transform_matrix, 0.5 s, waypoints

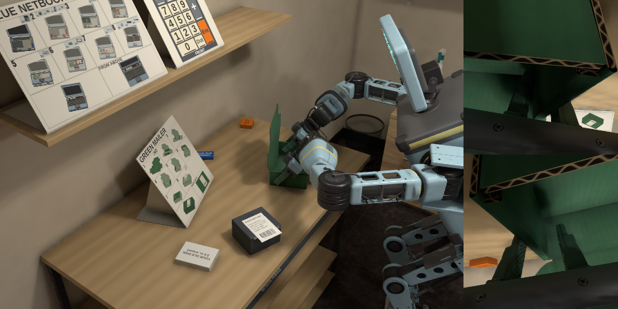R 618 -99 47, 65 3 -76, -4 100 0, 40. L 607 111 29, 60 12 -79, -3 99 13, 22. Base. Camera 348 1494 1075, 25 -79 -55, -96 -29 -2
right matrix: -0.762 -0.044 0.646 0.618 -0.033 0.999 0.029 -0.099 -0.647 0.001 -0.763 0.047; gripper: 0.040
left matrix: -0.800 -0.027 0.599 0.607 0.055 0.992 0.118 0.111 -0.597 0.127 -0.792 0.029; gripper: 0.022
base: 0.000 0.000 0.000

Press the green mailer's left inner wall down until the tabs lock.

right matrix: -0.762 -0.044 0.646 0.620 -0.034 0.999 0.028 -0.099 -0.646 0.000 -0.763 0.047
left matrix: -0.760 -0.043 0.648 0.609 -0.022 0.999 0.040 0.114 -0.650 0.016 -0.760 0.045; gripper: 0.040
